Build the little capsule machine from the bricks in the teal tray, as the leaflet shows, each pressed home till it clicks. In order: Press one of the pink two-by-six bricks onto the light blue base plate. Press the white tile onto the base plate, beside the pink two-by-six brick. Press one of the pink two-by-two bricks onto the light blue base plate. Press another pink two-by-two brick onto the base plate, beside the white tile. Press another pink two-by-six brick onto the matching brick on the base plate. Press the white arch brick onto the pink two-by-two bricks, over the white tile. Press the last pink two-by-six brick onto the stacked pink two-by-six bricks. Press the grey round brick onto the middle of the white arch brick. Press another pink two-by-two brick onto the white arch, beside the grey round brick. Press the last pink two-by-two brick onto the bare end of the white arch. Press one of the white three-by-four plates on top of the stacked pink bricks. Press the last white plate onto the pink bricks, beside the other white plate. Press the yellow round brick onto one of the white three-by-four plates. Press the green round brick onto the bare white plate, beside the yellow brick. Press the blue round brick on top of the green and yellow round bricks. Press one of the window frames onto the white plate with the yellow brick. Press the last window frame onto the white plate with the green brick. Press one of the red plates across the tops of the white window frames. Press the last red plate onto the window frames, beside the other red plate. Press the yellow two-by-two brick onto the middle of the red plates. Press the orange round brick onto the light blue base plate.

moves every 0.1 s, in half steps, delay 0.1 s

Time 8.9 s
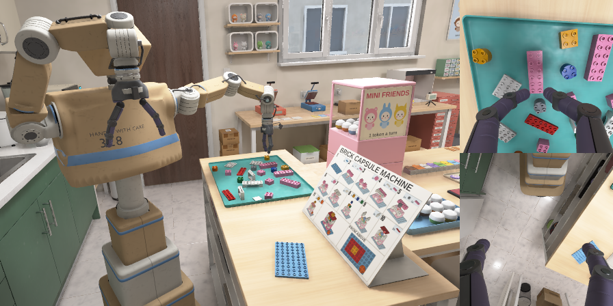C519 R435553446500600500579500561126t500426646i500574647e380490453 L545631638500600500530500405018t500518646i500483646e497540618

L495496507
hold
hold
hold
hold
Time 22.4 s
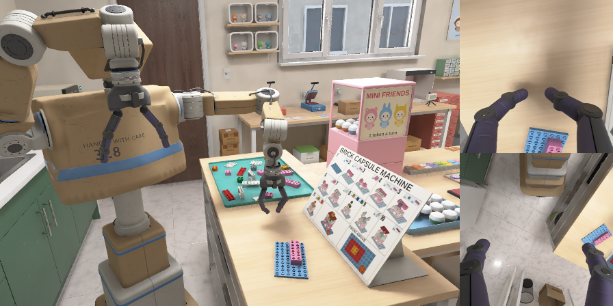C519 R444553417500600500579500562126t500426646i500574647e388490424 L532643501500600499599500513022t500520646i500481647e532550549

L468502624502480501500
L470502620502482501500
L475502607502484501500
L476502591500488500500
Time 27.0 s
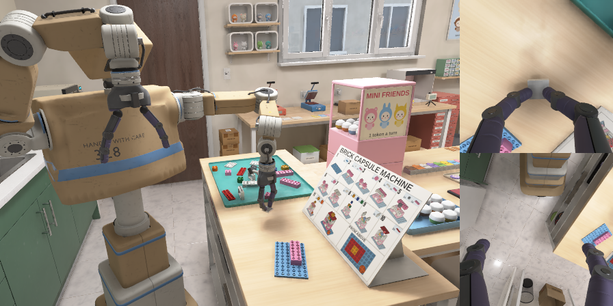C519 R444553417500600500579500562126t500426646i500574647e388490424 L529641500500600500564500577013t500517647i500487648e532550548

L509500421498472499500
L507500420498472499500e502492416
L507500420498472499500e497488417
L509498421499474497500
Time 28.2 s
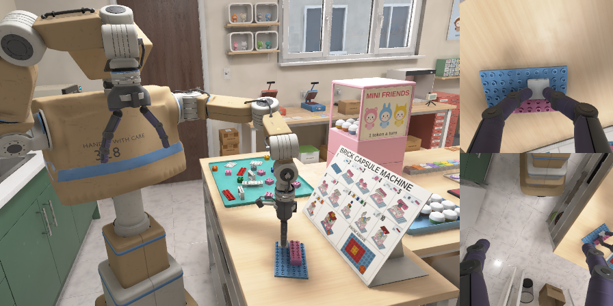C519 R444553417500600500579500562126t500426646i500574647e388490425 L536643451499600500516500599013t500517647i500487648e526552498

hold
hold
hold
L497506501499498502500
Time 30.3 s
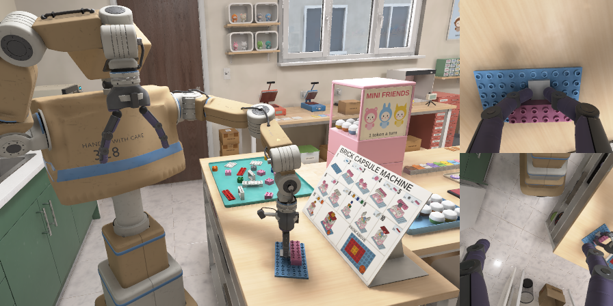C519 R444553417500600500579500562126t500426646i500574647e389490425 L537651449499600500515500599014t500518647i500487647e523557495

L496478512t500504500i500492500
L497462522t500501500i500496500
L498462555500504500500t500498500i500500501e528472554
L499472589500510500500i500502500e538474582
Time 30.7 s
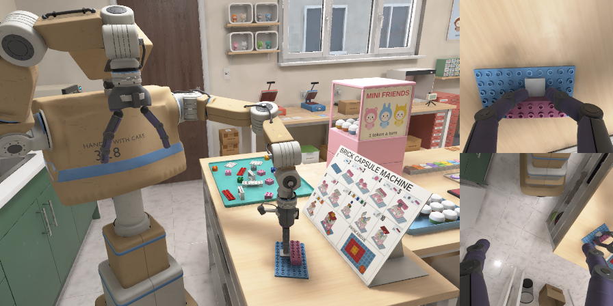C519 R444553417500600500579500562126t500426646i500574647e389490425 L537647451499600500515500599023t500520646i500481646e526555499

L501484610500514500500
L502492623502516501500
L501494625502518501500
L499494624502518501500
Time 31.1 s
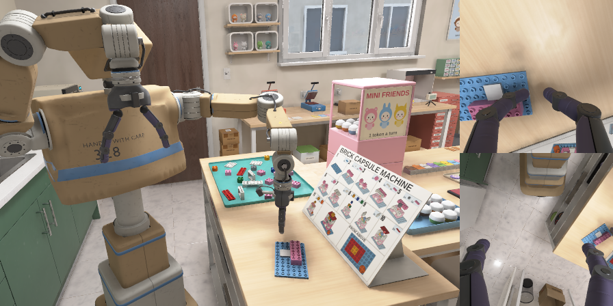C519 R444553418500600500579500562126t500426646i500574647e388490424 L538644477500600499526501597019t500518646i500482647e534550529

L501492625502520501500
L502492623502522501500
L502494620500522500500
L502494623500520500500
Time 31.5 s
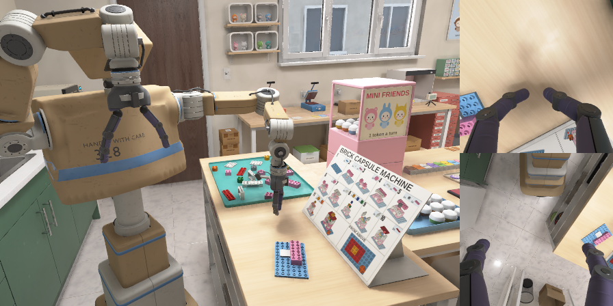C519 R444553417500600500579500562126t500426646i500574647e388490424 L538643501500600500539500592019t500518646i500482647e532550549

L501492625502520501500
L500492622503522499500
L502494620503522499500
L502494620500522500500
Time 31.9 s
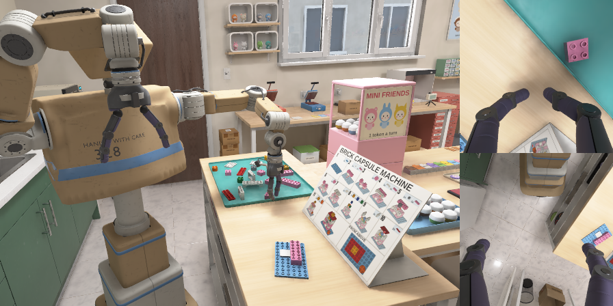C519 R444553417500600500579500562126t500426646i500574647e388490424 L539642532500600500555500584019t500518646i500482647e517551578

L500494622500520500500
Re505504503 L500494622501520498500e440478555
L500492622503518499500e447470541
L502490620503518499500e453474533
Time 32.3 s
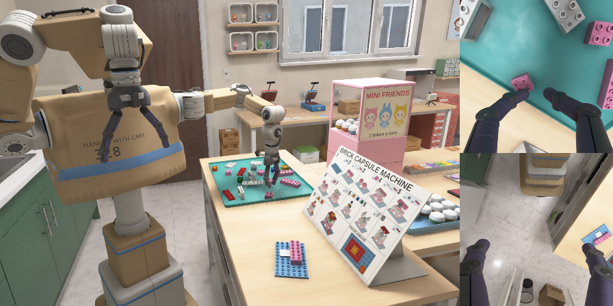C519 R444553417500600500579500562126t500426646i500574647e388490424 L540641555500600499565501576019t500518646i500482647e506548590

L503492604501514498500
L502494589501510498500
L499496560501508498500
L498496535
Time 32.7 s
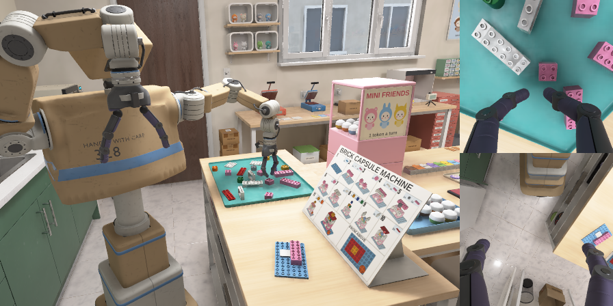C519 R444553417500600500579500562126t500426646i500574647e389490424 L540640580500600500574500568019t500518646i500482647e496543596

L497496518
hold
hold
hold
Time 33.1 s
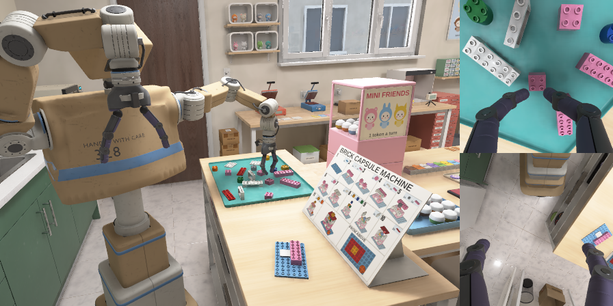C519 R444553417500600500579500562126t500426646i500574647e389490424 L540640584500600500574500567019t500518646i500482647e495543596

L498512499500502500500
L498526499500504500500
L498526499
L498520499t500495500i500505500
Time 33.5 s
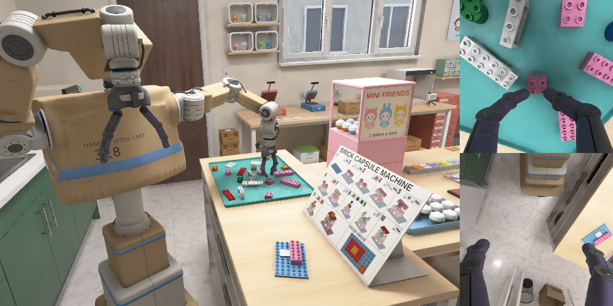C519 R444553417500600500579500562126t500426646i500574647e389490424 L541645583500600500576500566019t500518646i500482647e497544595

L497514501
L496508499t500495500i500505500
Lt500495500i500505500
L497498501t500495500i500505500
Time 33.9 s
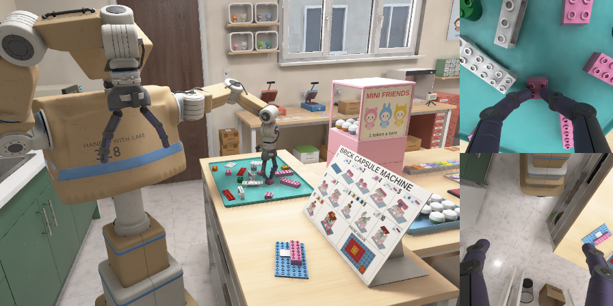C519 R444553417500600500579500562126t500426646i500574647e389490424 L541647583500600500576500566008t500512646i500487647e498545595

Lt500495500i500505500
L497498501t500495497i500508496
L497498501500502500500t500490495i500517492
Lt500485492i500523487
hold
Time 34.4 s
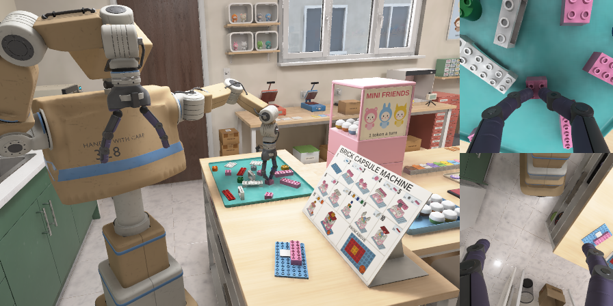C519 R444553417500600500579500562126t500426646i500574647e389490424 L541647583500600500576500565006t500511646i500488647e498545595

L497496501
L496486499i500523488
L496472495
L493462475500496500500
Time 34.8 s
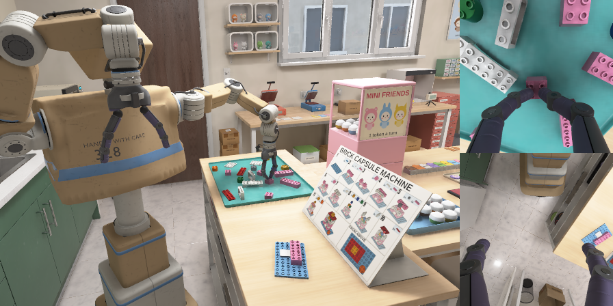C519 R444553417500600500579500562126t500426646i500574647e389490424 L541645583500600500576500565006t500511646i500488647e497544595

L489460453500494500500e495500504
L486468436500492500500
L484482428500490500500
L484492425499488502500
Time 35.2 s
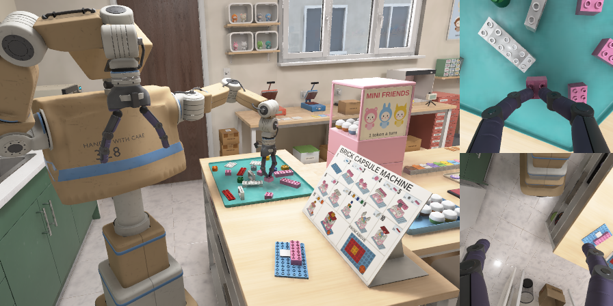C519 R444553417500600500579500562126t500426646i500574647e389490424 L539639572500600501573499569006t500511646i500488647e497544595

L483496423499488502500
L483496423500488500500
L482496424500488500500e541502470
L482498421497488501500
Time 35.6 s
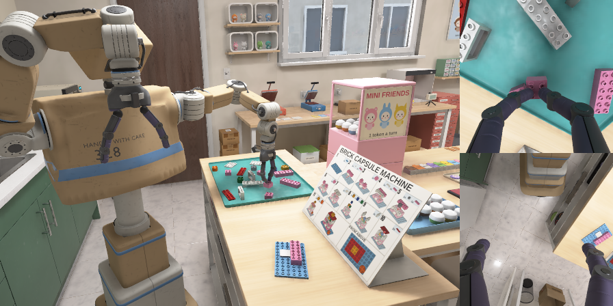C519 R444553417500600500579500562126t500426646i500574647e389490424 L535639553500600501565499576006t500511646i500488647e505545590

L485498424497486501500
L486496422500486500500
L486496422500486500500
L489498422499486502500
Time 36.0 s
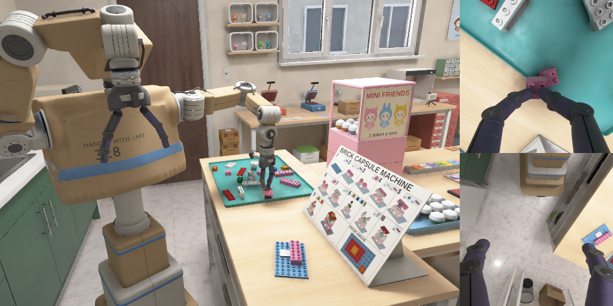C519 R444553417500600500579500562126t500426646i500574647e389490424 L533639536500600500557499582006t500511646i500488647e515548581

L490498423499486502500
L490496423498484499500
L493496422498484499500
L496498422500486500500
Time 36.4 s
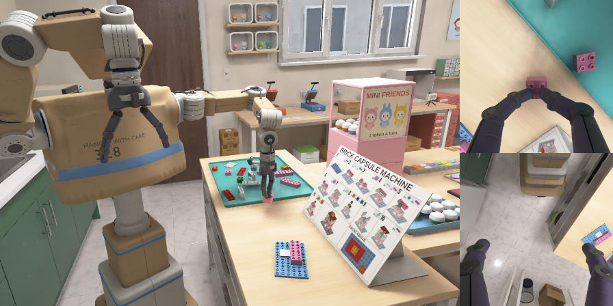C519 R444553417500600500579500562126t500426646i500574647e389490424 L532639519500600500547500588006t500511646i500488647e525551567

L498498423500486500500e535510422
L499496421498486499500e530502421
L502496421498486499500e525494422
L503496422500486500500e521490417
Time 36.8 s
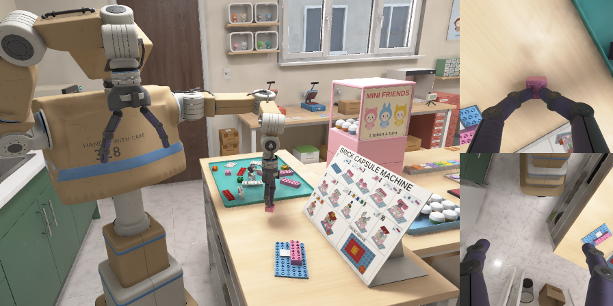C519 R444553417500600500579500562126t500426646i500574647e389490424 L532639501500600500537500593006t500511646i500488647e531552551

L503496422500486500500e515486418
L505496423498486499500e512484416
L506496424498486499500e505476419
Re505500503 L506496424498488499500e499480417
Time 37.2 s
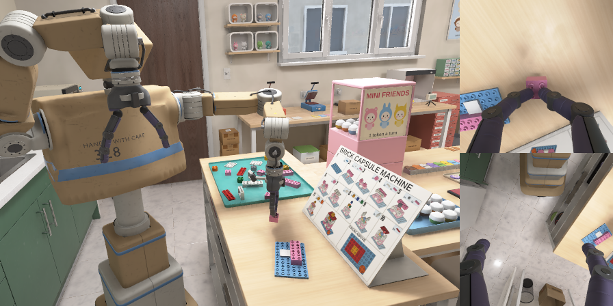C519 R444553417500600500579500562126t500426646i500574647e388490424 L534639484499600500527500596006t500511646i500488647e534548532

L508496422498488499500e496492422
L508496425498490499500
L507496427498490499500
L503496436498492499500
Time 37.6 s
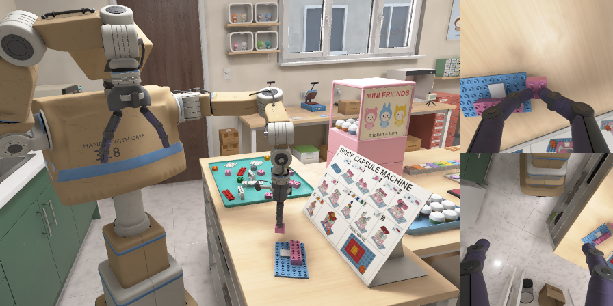C519 R444553417500600500579500562126t500426646i500574647e388490425 L536639469499600500520500598006t500511646i500488647e533547520

L502496445498494499500
L502496462499496497500
L500498476
L500498490500498500500
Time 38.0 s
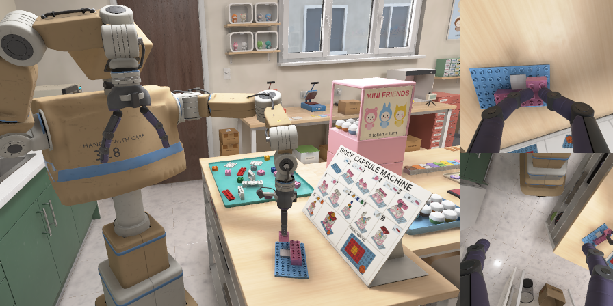C519 R444553417500600500579500562126t500426646i500574647e388490425 L537639458500600500516500599006t500511646i500488647e529548507

hold
L497496501
hold
L497498501
L498508503
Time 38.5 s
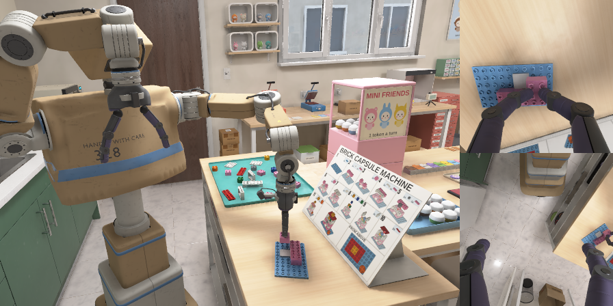C519 R444553417500600500579500562126t500426646i500574647e388490425 L538639458500600500515500599006t500511646i500488647e529548506

L498518506
L501520503
L500520500
L497514498
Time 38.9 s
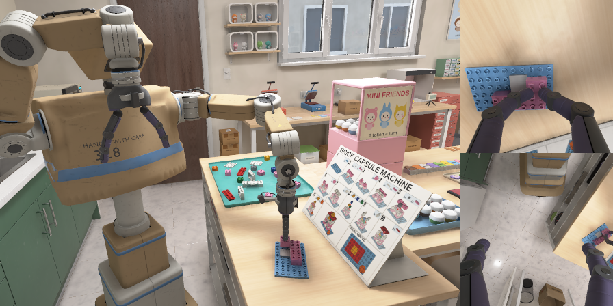C519 R444553417500600500579500562126t500426646i500574647e388490425 L538644458500600500515500599006t500511646i500488647e529551506

L497508498500500500500
L497504501
L496506502
L496514502
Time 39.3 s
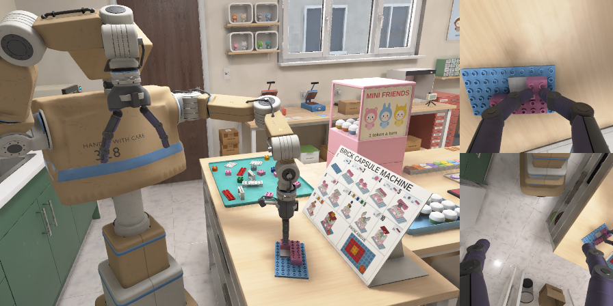C519 R444553417500600500579500562126t500426646i500574647e388490425 L538646458499600500515500599006t500511646i500488647e529552505

L496522502
L496518502
L496516502
hold
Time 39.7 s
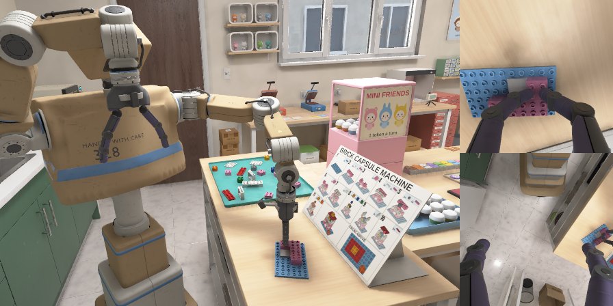C519 R443553417500600500579500562126t500426646i500574647e389490425 L538647458500600500515500599006t500511646i500489646e528553504

hold
L498514503t500486493i500520490
L498510503t500493497i500511495
L496504502t500501499i500500499
L496492502t500504500i500496500
L495474507t500505501i500495501
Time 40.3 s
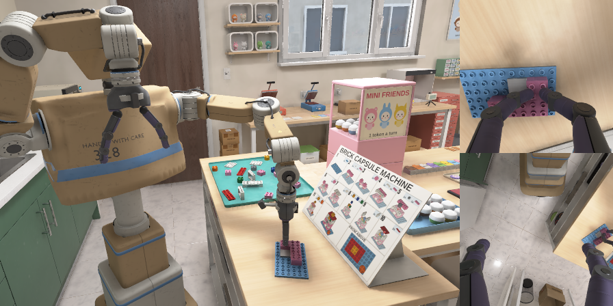C519 R444553417500600500579500562126t500426646i500574647e389490425 L538647458500600500515500599007t500512645i500489646e528553504

L491456516499500497500t500507501i500494501
L480452550t500503501e521470551
L472458585500498500500t500501500i500498500e523462582
L468476609e519472599
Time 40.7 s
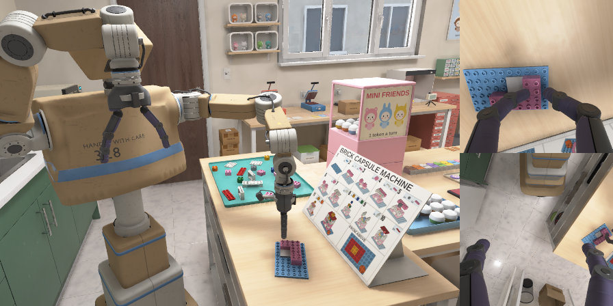C519 R444553417500600500579500562126t500426646i500574647e388490425 L536640465501600500515500599019t500518646i500483647e532546516

L463492620502496501500e513490604
L460500624502496501500e504504610
L460498624e495510616
L460500624502496501500e485512616
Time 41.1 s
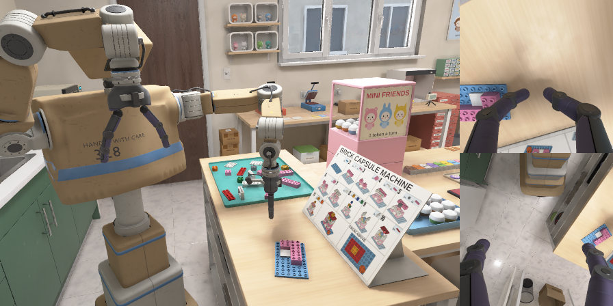C519 R444553417500600500579500562126t500426646i500574647e388490424 L528638491501600499513501599018t500518646i500483647e533546542

L461500626
L460500624502496501500
L462500622
L460500624502496501500
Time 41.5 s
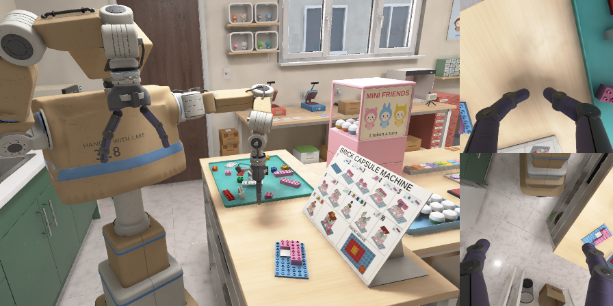C519 R444553417500600500579500562126t500426646i500574647e388490424 L521638514501600499510501599018t500518646i500483647e527549563

Re507502505 L460500621502496501500e405510619
L459500622502496501500e392484610
L460500624502496501500e380452592
L463498623502496501500e375444574
